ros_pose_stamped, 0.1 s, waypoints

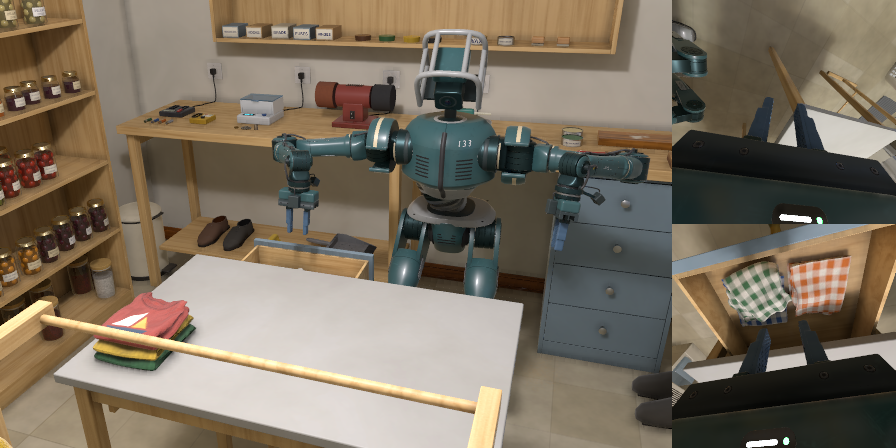R 399 -383 870, 14 -3 -99, 0 100 -3, 39. L 409 350 923, 26 -8 -96, 95 19 24, 29. Base. Camera 1990 285 1661, -86 -30 -41, -32 95 -2
right_pose: {position: {x: 0.3986, y: -0.3832, z: 0.8699}, orientation: {x: -0.003, y: 0.997, z: -0.013, w: 0.070}}
right_gripper: {position: 0.0388}
left_pose: {position: {x: 0.4095, y: 0.3501, z: 0.9227}, orientation: {x: 0.635, y: 0.760, z: 0.054, w: 0.128}}
left_gripper: {position: 0.0289}
base: {forward: 0.0000, left: 0.0000, turn_left: 0.000}

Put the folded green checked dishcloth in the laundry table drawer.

right_pose: {position: {x: 0.4161, y: -0.4202, z: 0.8443}, orientation: {x: -0.003, y: 0.998, z: -0.016, w: 0.067}}
right_gripper: {position: 0.0322}
left_pose: {position: {x: 0.4097, y: 0.3500, z: 0.9233}, orientation: {x: 0.635, y: 0.760, z: 0.054, w: 0.128}}
base: {forward: 0.0002, left: 0.0001, turn_left: 0.000}
